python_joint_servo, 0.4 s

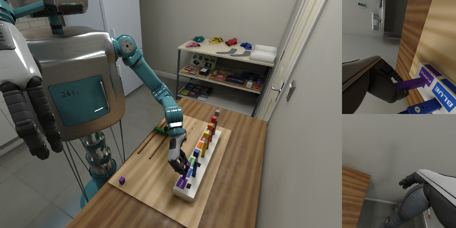R joints 106 12 -53 67 54 -107 42, 565 -100 554, 0 0 -100, 100 0 0, 96, tips 15 -12 123, 21 106 124, 4 106 125. L joints 19 31 -21 104 32 -55 -49, 538 240 133, 56 30 -77, -46 89 0, 7, tips 16 -32 124, 16 -63 125, 7 -45 63. Torso joints 442. Base. Camera 840 -67 732, -64 47 -61, 58 82 3
right.servo_j([1.842, 0.203, -0.924, 1.162, 0.949, -1.863, 0.729])
right.gripper.move(0.096)
right.move_thumb(0.015, -0.012, 0.123)
right.move_index(0.021, 0.106, 0.124)
right.move_middle(0.004, 0.106, 0.125)
left.servo_j([0.336, 0.538, -0.371, 1.809, 0.558, -0.957, -0.859])
left.gripper.move(0.007)
left.move_thumb(0.016, -0.032, 0.124)
left.move_index(0.016, -0.063, 0.125)
left.move_middle(0.007, -0.045, 0.063)
torso.move(0.442)
base.move(0.000, 0.000, 0.000)

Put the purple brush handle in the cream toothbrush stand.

left.servo_j([0.347, 0.492, -0.401, 1.711, 0.463, -0.818, -0.904])
left.gripper.move(0.000)
left.move_thumb(0.017, -0.049, 0.119)
left.move_index(0.018, -0.046, 0.119)
